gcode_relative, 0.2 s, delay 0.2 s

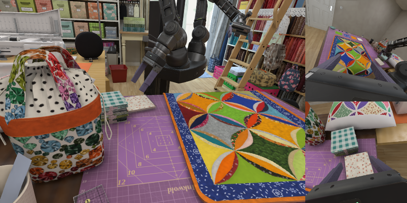R 93 -564 104, -30 -49 -82, -86 52 0, 100. L 352 49 281, 28 -89 -36, -91 -36 21, 110. Camera 529 -1100 375, -49 74 -46, 82 57 5

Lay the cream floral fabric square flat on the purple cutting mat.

T1 G91 G1 X-2.4 Y-1.5 Z-28.7 A0.3 B-0.6 C-0.6 S100.0
